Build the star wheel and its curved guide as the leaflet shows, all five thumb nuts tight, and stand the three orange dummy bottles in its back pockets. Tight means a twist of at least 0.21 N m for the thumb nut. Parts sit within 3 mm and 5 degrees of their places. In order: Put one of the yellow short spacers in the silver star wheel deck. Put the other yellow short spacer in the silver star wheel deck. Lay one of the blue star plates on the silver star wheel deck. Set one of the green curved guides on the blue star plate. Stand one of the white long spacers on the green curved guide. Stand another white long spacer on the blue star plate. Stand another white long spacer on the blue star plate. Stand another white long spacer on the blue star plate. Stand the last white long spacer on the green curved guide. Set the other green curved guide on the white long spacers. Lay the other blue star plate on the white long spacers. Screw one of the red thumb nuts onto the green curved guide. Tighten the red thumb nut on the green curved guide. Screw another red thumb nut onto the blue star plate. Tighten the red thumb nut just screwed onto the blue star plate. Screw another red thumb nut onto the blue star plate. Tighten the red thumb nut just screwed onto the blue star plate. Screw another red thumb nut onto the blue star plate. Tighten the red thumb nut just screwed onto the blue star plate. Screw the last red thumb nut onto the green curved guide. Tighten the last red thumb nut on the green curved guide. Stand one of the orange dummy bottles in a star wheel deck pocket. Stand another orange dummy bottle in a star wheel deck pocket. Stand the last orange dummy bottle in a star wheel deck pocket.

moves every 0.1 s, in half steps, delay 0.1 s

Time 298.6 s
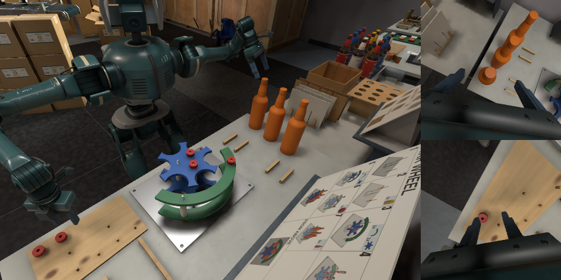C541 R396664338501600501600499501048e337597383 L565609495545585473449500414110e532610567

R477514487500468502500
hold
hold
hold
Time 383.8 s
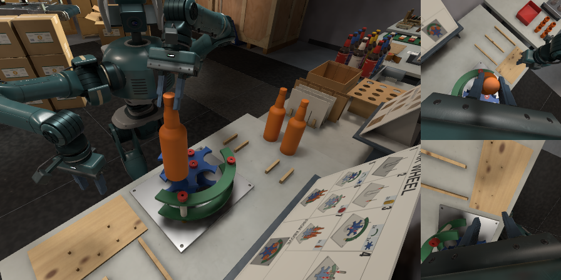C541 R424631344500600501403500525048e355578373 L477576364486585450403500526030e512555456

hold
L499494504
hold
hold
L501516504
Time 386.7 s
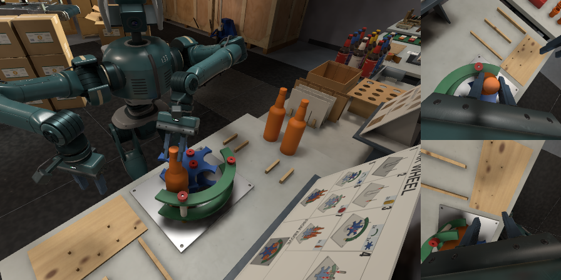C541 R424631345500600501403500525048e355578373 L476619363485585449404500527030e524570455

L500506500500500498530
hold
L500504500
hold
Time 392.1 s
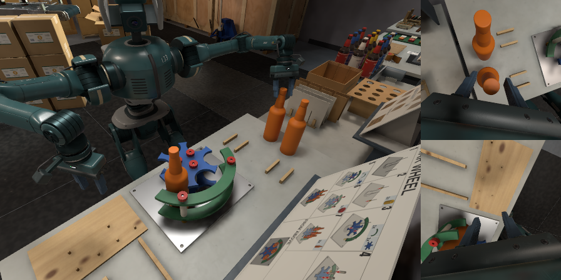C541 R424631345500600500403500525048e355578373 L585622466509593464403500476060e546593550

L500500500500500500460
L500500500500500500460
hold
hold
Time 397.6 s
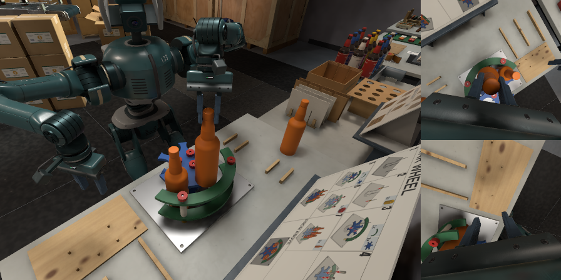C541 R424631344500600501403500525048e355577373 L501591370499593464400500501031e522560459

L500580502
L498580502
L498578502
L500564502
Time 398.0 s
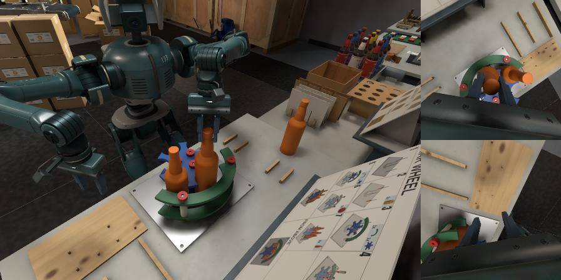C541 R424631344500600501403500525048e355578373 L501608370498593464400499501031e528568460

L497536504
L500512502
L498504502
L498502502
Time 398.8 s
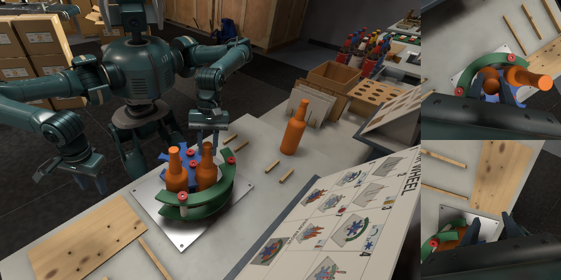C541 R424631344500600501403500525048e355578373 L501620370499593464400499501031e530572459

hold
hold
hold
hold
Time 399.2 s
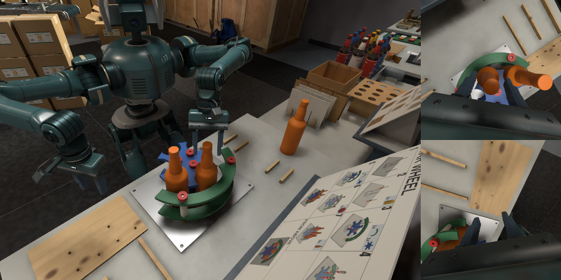C541 R424631345500600500403500525048e355577373 L501619370499593464400499501060e530572460

L499486506
L500458516
L514442532
L538446549500498500500
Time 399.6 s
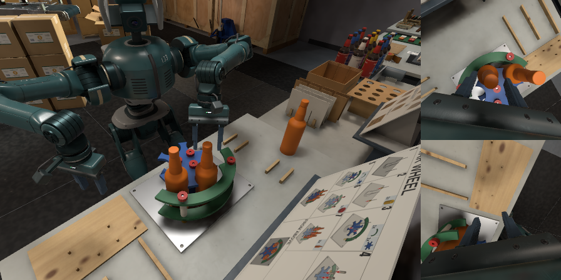C541 R424631344500600501403500525048e355578373 L501616371498593464400499501060e530570461

L561462560500494500500e538478561
L576476564500494500500e545488572
L582488567500494500500e547500575
L584494567502494500500
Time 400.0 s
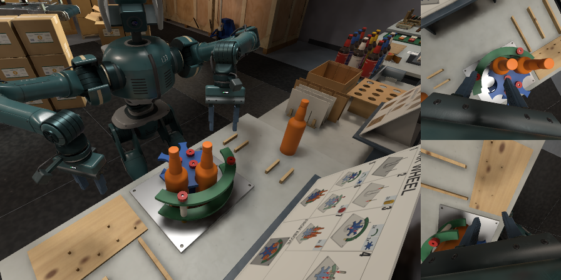C541 R424631345500600501403500525048e355578373 L515606385500593464400499498060e538566474

L586494566502492500500
L586494566500492500500
L586496566500494500500
L586498566500494500500
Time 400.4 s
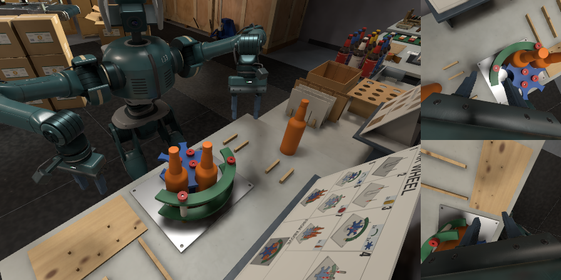C541 R424631345500600501403500525048e355578373 L534605399502593464400499492060e547569490

L586500566500494500500
L586500566502494498500e514512564
L586498564502492498500e508510560
L585498563500492500500e507514557
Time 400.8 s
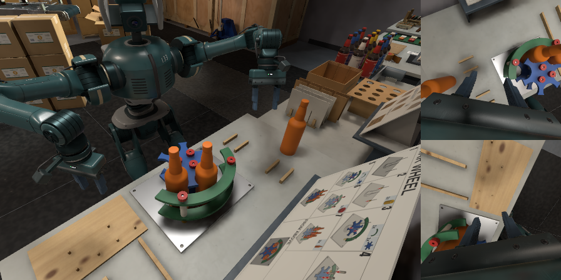C541 R424631345500600501403500525048e355577373 L550605412504593464401499489060e552573505

L586502566500494500500
L586502566500494500500
L586504564500492500500
L586504564500492500500
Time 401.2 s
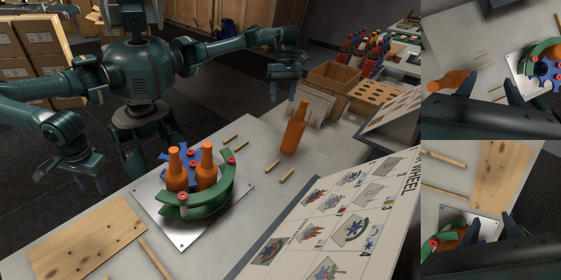C541 R424631345500600501403500525048e355578373 L571605428505593464401499483060e553576516

L586504566500494498500
L586506566500494498500
L583510561500494500500
L576516554500494500500e498506518
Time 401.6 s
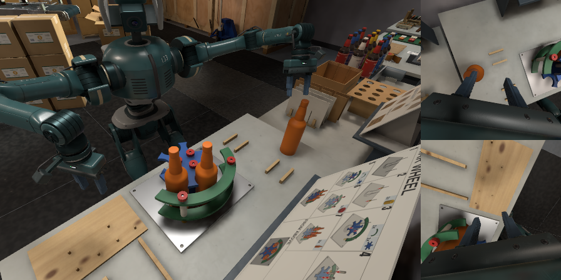C541 R424631345500600500403500525048e355578373 L588606440507593464402500479060e553580524

L553514539
L524506519500498498500
hold
hold
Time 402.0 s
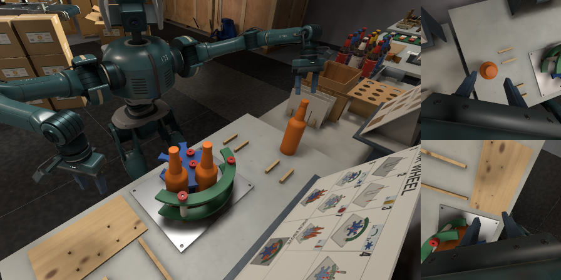C541 R424631345500600500403500525048e355577373 L599608448509593464403500476060e553581526

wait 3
L500498498
hold
L500500498
hold
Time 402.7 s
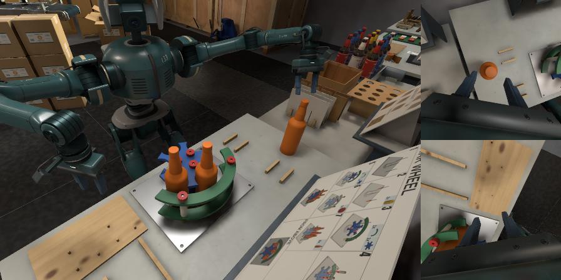C541 R424631345500600500403500525048e355577373 L599608448509593464403500476060e553581526

hold
L501522492
L504544484
L505558480
L505556478
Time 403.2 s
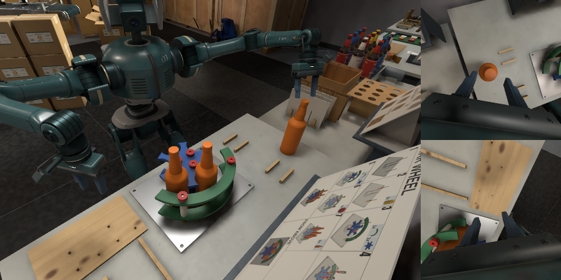C541 R424631345500600500403500525048e355577373 L599613446509593464403500476060e554583526

L504542484
L503524490
L503512496
hold
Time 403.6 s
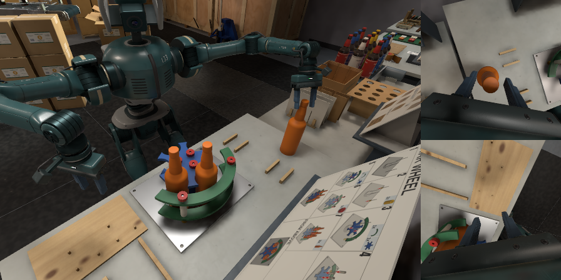C541 R424631345500600500403500525048e355577373 L600622443509593464403500476060e554585524

L500500500
hold
L500498500500498500460
L500500500500498500460
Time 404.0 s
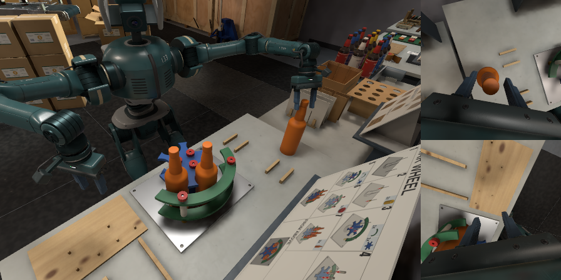C541 R424631345500600500403500525048e355577373 L600622442509593464403500476058e554585524

L500500500500500500460
L500500502500500500460
L500500500500500500464
L500500500
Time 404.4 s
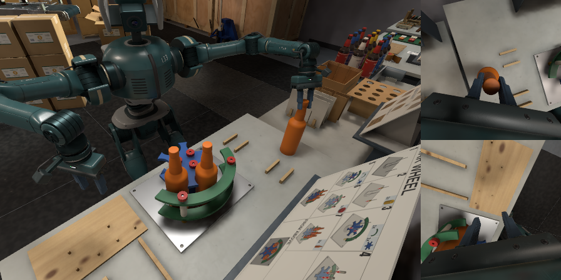C541 R424631345500600500403500525048e355577373 L600622443509593464403500475031e554585524

L500498500
L500488500
L498474500
L489456494500502500500
L477446489498506500500
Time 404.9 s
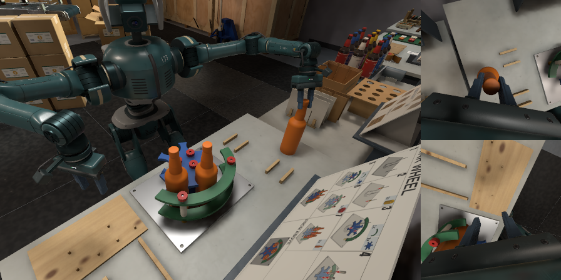C541 R424631345500600501403500525048e355578373 L601622443509593465403500475031e554585523

L460442479498508500500
L447444471498510500500
L432448465500512500500e496474487
L423448460500512500500e494470485
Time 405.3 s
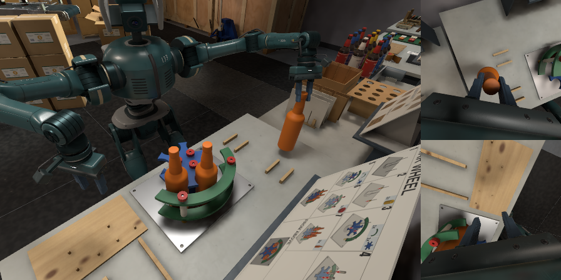C541 R424631345500600500403500525048e355577373 L593611439507593464402499481031e554581521

L417448457500512500500
L415448457498514500500
L415450457498514500500
L413450456500514500500
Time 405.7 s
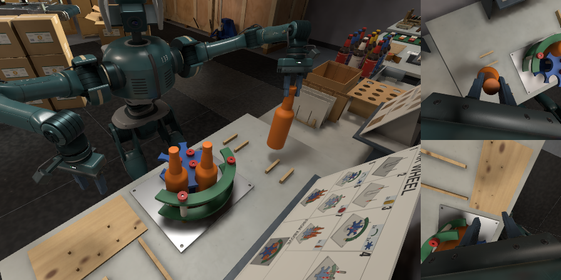C541 R424631344500600501403500525048e355578373 L576601429503593463400499490031e553576517

L413452454500514498500
L413452454498514498500
L413454454498514500500e485466460
L413454454500514500500e482466455
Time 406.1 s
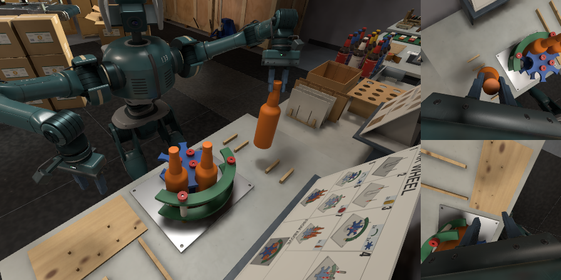C541 R424631344500600501403500525048e355578373 L557592420500593463400500501031e551570509

L413458454500514500500e478466451
L411458454498514500500e476468451
L411460454498514500500e472468448
L411460454500514500500e469468446
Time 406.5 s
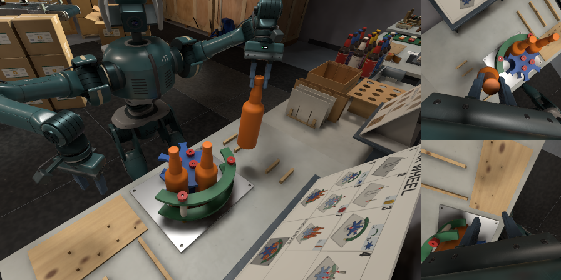C541 R424631344500600501403500525048e355578373 L538583410495593464401499511031e547563498

L413466456500512500500e467472445
L417470459498512498500e466476449
L426478462498512498500e467480455
L436484467500510500500e471486462
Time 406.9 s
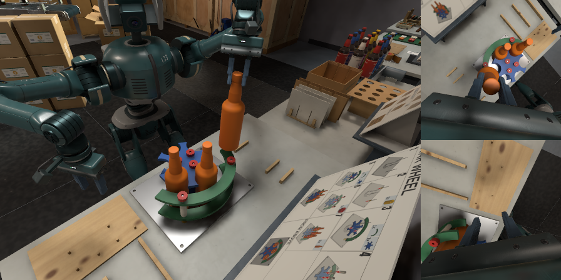C541 R424631344500600501403500525048e355578373 L519577400492593464402499521031e540557487

L451498475500508500500e480492471
L464508483500506500500e488498480
L481506491e495500491
Le498502498
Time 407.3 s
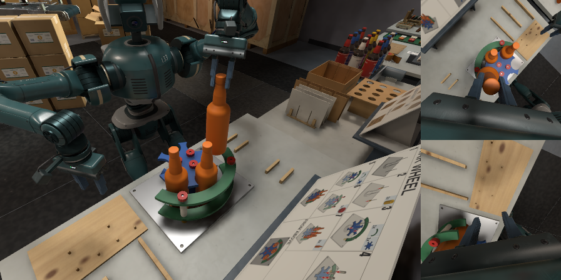C541 R424631344500600501403500525048e355577373 L508577394490593465404500527031e535555480

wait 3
L500496502
hold
L499496504
hold
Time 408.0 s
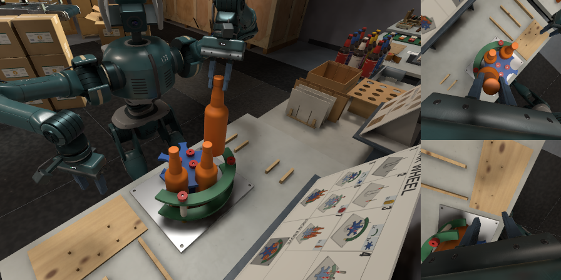C541 R424631344500600501403500525048e355577373 L507578394489593465404499527031e535556479

hold
hold
L500516502
L498538500
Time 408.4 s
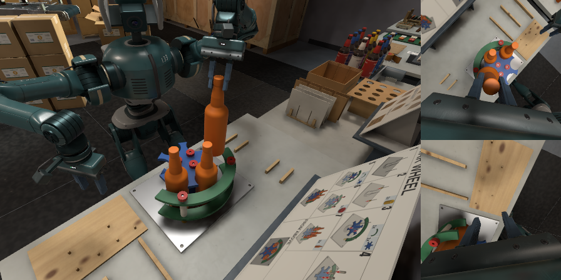C541 R424631344500600501403500525048e355577373 L507578394489593465404499527031e535556479

L500542500
L500530502
L499524504
L500522502
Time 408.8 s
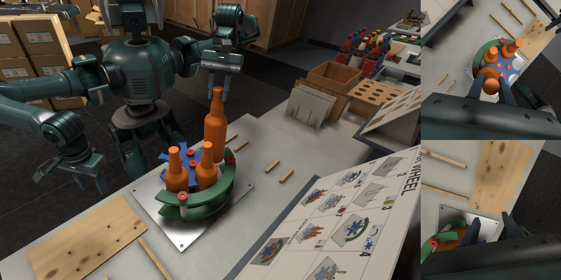C541 R424631344500600501403500525048e355577373 L507586394489593465404499527031e538559480

L500512500
hold
L498492502500500500500
hold
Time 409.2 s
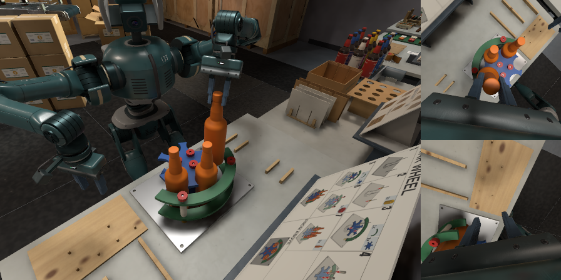C541 R424631344500600501403500525048e355577373 L507590394489593465404499527031e539561480

L500500502
L500530502
L500562502e515520508
L500578502e517526508
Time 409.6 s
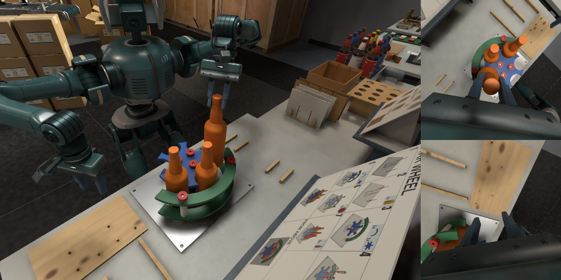C541 R424631344500600501403500525048e355577373 L507595394490593465404500527031e540562481

L500580502e518532504
L500578502e518532502
L500574502e514530500
L500550502e510520501
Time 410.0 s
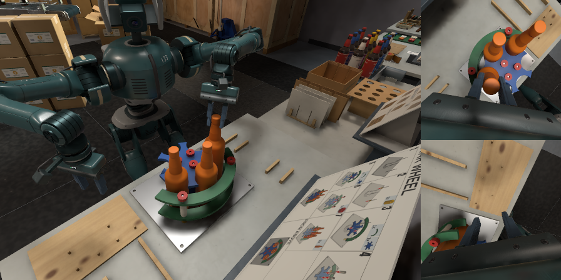C541 R424631344500600500403500525048e355578373 L507613394490593465404500527031e544569481

L500522502e504510501
L500504502e502502502
L498504502e500502500
hold
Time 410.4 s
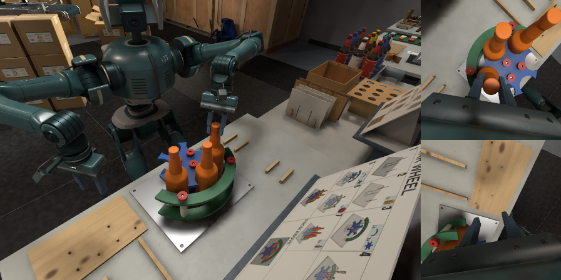C541 R424631345500600501403500525048e355578373 L507619394490593465404499527031e545572481

hold
L500496502
hold
L500500502500500500529
hold
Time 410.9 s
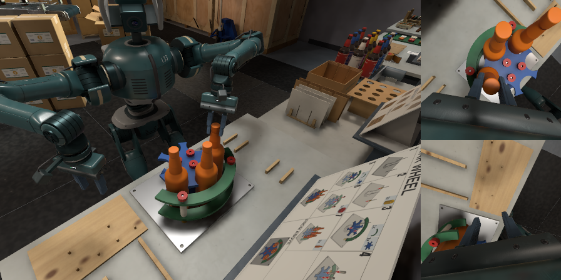C541 R424631344500600501403500525048e355578373 L507619394490593465404499527031e545572482

hold
L500504500
hold
hold
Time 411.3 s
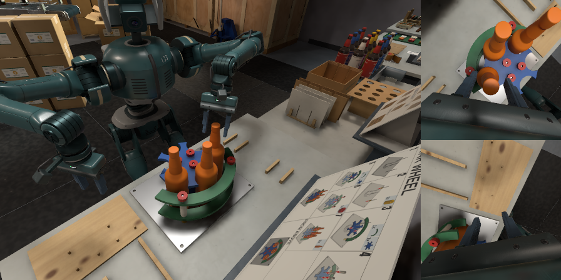C541 R424631345500600500403500525048e355578373 L507619394490593465404500527060e545572482

L500496502
L503480508
L504458517
L505438523
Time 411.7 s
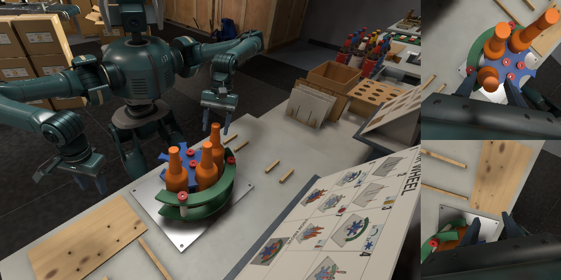C541 R424631345500600501403500525048e355578373 L508617395490593465404499527060e545572482

L507426525
L509420523
L507420521
L506430519
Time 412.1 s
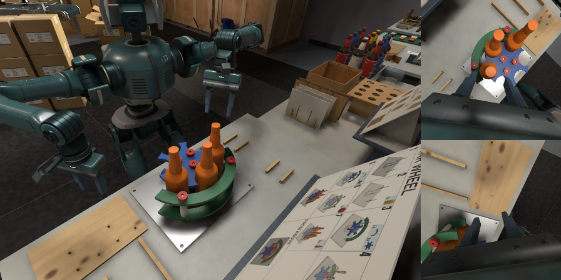C541 R424631345500600500403500525048e355578373 L509601400490593465404500527060e545566487

L504448515e492476511
L503472508e495484507
Le497494504
L500500500
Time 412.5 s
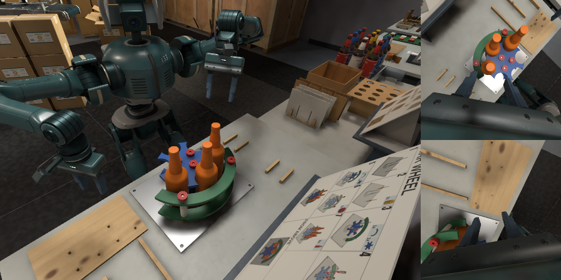C541 R424631345500600500403500525048e355577373 L510591403490593465404500527060e544562489

hold
hold
hold
hold
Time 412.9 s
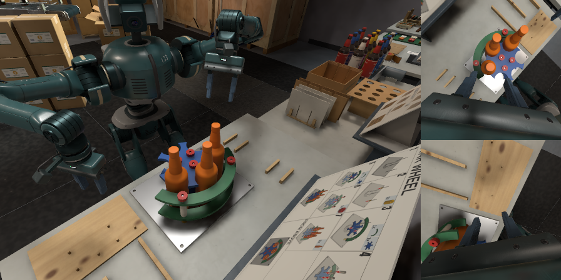C541 R424631345500600500403500525048e355578373 L510591403490593465404500527060e543561489

hold
hold
hold
hold
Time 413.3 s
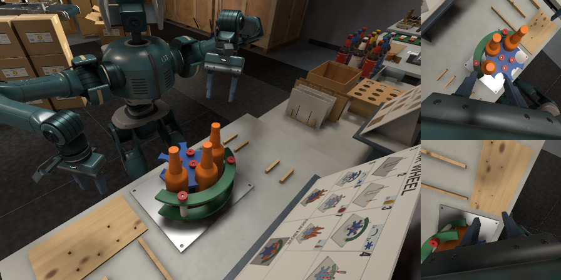C541 R424631345500600500403500525048e355578373 L510591403490593465404500527060e543561489

done
